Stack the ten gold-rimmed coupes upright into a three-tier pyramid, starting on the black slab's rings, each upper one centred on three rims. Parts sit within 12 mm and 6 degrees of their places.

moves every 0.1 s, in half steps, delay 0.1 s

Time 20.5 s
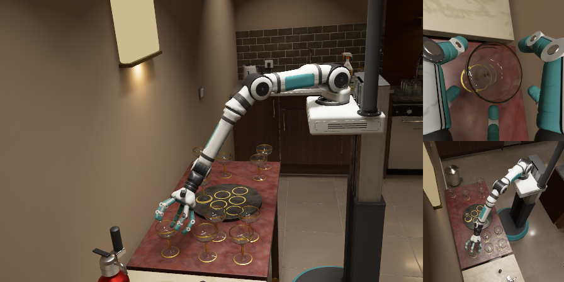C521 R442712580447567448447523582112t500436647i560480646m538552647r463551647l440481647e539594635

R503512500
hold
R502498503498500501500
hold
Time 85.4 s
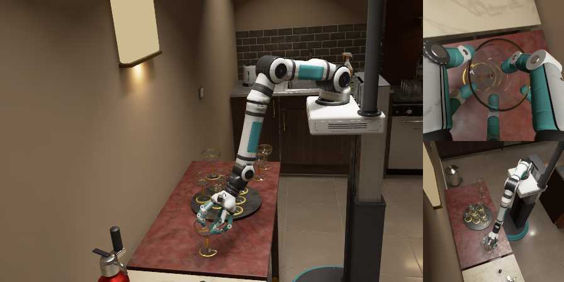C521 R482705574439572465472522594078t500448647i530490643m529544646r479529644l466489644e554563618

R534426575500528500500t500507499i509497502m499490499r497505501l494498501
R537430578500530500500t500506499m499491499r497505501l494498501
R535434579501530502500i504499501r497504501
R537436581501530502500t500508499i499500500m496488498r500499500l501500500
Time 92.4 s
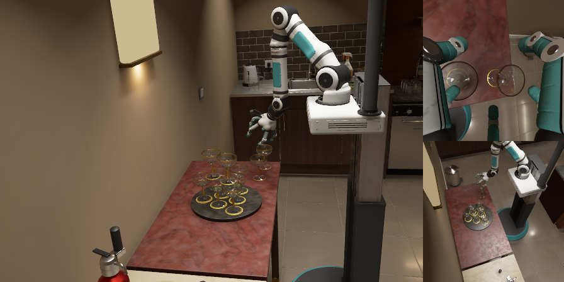C521 R552682746458578545586519547112t500436646i560481647m538552647r462551646l440480647e584532715

R557536567502500503500
R543536557502500503500
R524534540
R509524521
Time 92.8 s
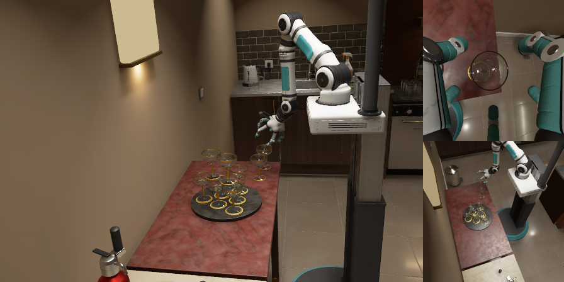C521 R562690760456577547586520547112t500436646i560481647m538552647r462551646l440480647e591541728

R502510506
hold
hold
hold
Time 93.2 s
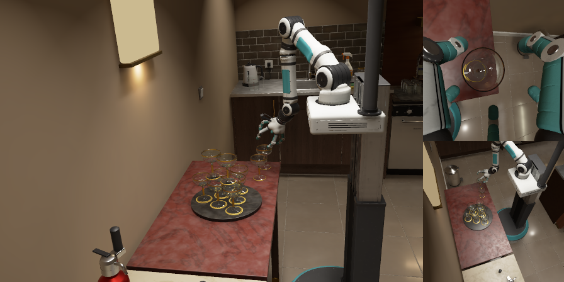C521 R563693762456577547586520547112t500436646i560481647m538552647r462551646l440480647e591543730

hold
hold
R499498496
hold
hold
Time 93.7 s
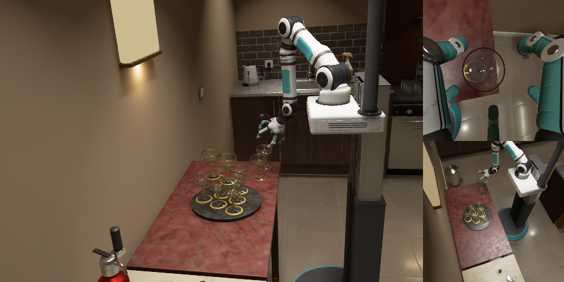C521 R562693761456577547586520547112t500436646i560481647m538552647r462551646l440480647e591543729

hold
R502524499
R499552498
R497572502
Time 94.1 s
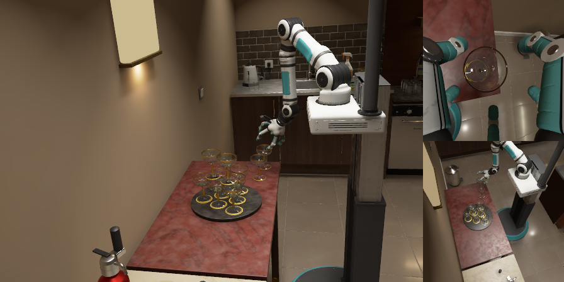C521 R562698761456577547586520547112t500436646i560481647m538552647r462551646l440480647e589548732

R497578502
R497568502
R497548502
R500524500
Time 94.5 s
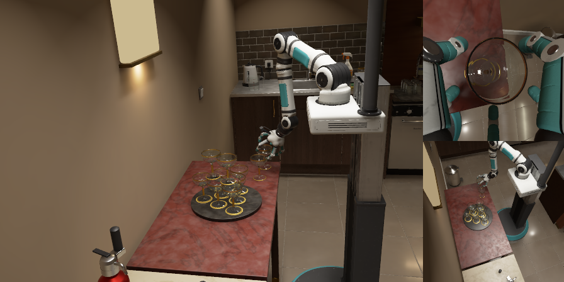C521 R561713762456577547586520547112t500436646i560481647m538552647r462551646l440480647e586563738

hold
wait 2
Rt500501500i498500500m499499500r502498500l501501500
Rt500505500i495502500m497496500r504496500l504502500
Rt500508500i492503500m495493500r505493500l508503500
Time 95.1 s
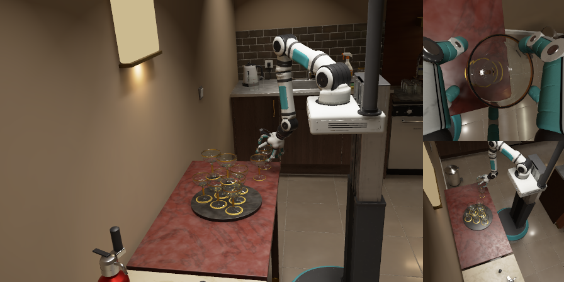C521 R561714762456577547586520547110t500437646i560481647m538551646r463550646l440481647e585564739

Rt500510500i490503500m493491500r506492500l510503500
Rt500511500i490503500m493491500r506491500l511503500
Rt500499500i495501500m497496500r503496500l505501500
Rt500498500i496501500m501500500r503496500l504501500
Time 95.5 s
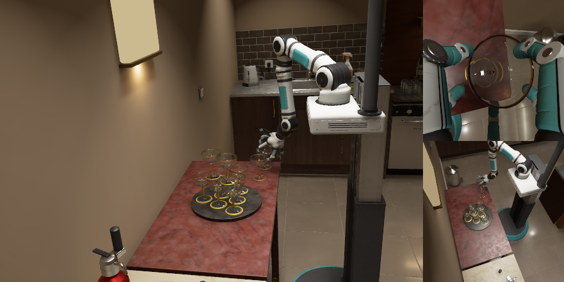C521 R561714762456577547586520547091t500446647i549484647m532544647r470541646l451484647e585564739

Rt500506499i494502499m496493499r503495499l506502498
Rt500513498i487504497m491488497r508489497l513504496
Rt500517498i483506496m488483496r510486496l517506496
R502494499i488504497l512504497
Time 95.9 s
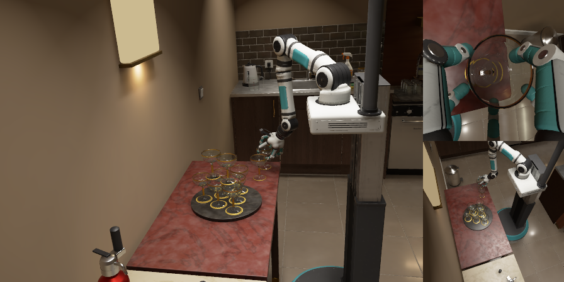C521 R561714762456577547586520547083t500446646i539487645m530543646r476533645l461487644e585564739

R500474500502498499500t500518497i491503498m489480496r506492498l509503498
R498448501502496499500t500515498i497501500m492480497r502498500l503501500
R494420502501492502500t500511498i504499501m496483497r499502501l497499501
R489400506500486503500t500509499i508497502m498486498r496505502l494498502
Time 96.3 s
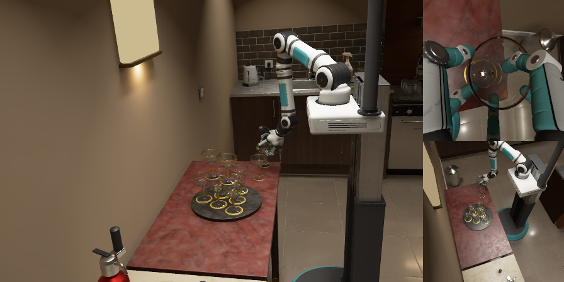C521 R561706762456577547585519549077t500447647i529491643m528544647r480527643l469490643e588554735

R484392505500480500500t500507499i509497503m499488499r495506502l492498502
R479392499500474500500t500506499i508497502m499490499r496506502l493498502
R472400484500468500500t500507499i504499501m498489499r498503501l497499501
R466410471500464500500t500510498i498501499m495486497r502498499l503501499
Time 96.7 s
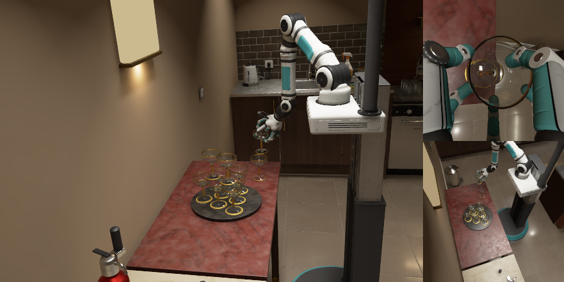C521 R556683763448576539575520563083t500446647i539487646m531544647r476533646l461488646e596533723

R461428452500464500500t500515497i491503497m491481496r506492497l509503497
R459448433500464500500t500517496i488504496m489479494r507490496l512503496
R456466420500462503500t500515497i493502498m490480495r504494498l507502498
R456480410500462503500t500512498i501500501m494482497r499501501l499500501
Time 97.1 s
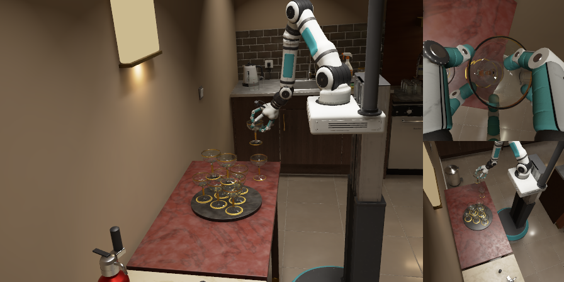C521 R547669750440577523556519581076t500447647i530490642m530544646r481527643l469490643e597523711

R455488405498462501500t500510499i507498503m496485498r497505502l494498502
R454492404498462501500t500508499i509497503m498487499r496506502l492498502
R455494403498464501500t500507499i508497502m498490499r496506502l493497502
R455496403500464500500t500506499i506498501m498491499r496505501l495498501
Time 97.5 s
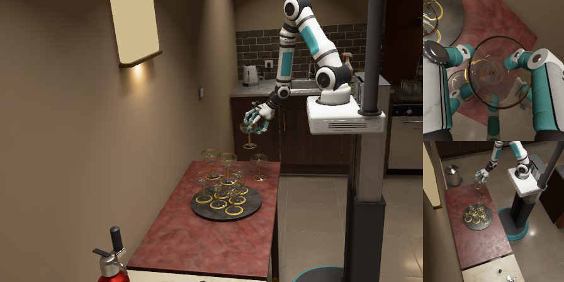C521 R537667729436577505531519593081t500447647i537488645m531544647r478531645l463488645e592521704

R455496403500464500500t500509499i500500499m495487498r500500499l501500500
R455498403498464501500t500512498i493502498m492483497r504494498l507502498
R455500403498464501500t500516497i488504497m489479495r507490497l512504497
R457502404498464501500t500516497i490503497m488479495l510503497
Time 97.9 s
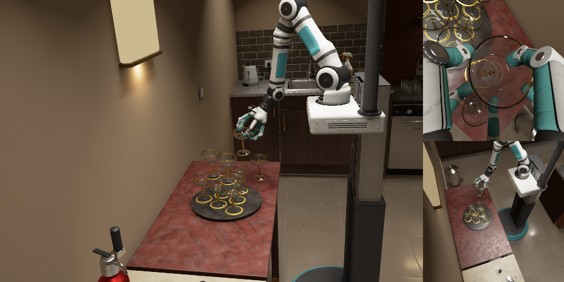C521 R527667707437577488505519598080t500447647i536488644m531544647r478530644l465488645e585520697

R456504407498466501500t500514497i497501499m491481496r502497499l503501499
R457506414498470501500t500511498i505499501m495484497r497504501l496499501
R466512435498478501500t500509499i509497503m497487498r496506502l493498502
R476518458498486501500t500507499i509497503m498489499r495506502l492498502
